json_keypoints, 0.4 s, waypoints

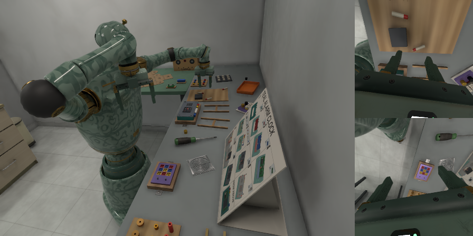R 347 -182 1081, -1 0 -100, 82 57 -1, 110. L 463 411 904, -1 1 -100, 100 -4 -1, 56. Base. Camera 750 -757 1404, -34 79 -51, 94 33 -12
{"right": {"points": [348.4, -182.2, 1201.3, 293.5, -219.2, 1082.0, 400.1, -144.9, 1080.6]}, "left": {"points": [463.6, 409.3, 1024.1, 500.3, 409.3, 903.8, 424.7, 412.0, 904.5]}, "base": [0.0, 0.0, 0.000]}

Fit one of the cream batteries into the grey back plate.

{"right": {"points": [348.3, -181.9, 1201.4, 293.2, -218.9, 1082.1, 399.9, -144.6, 1080.7]}, "left": {"points": [486.1, 399.6, 972.8, 519.9, 417.8, 853.0, 452.3, 383.6, 852.7]}, "base": [-0.1, 0.1, 0.000]}
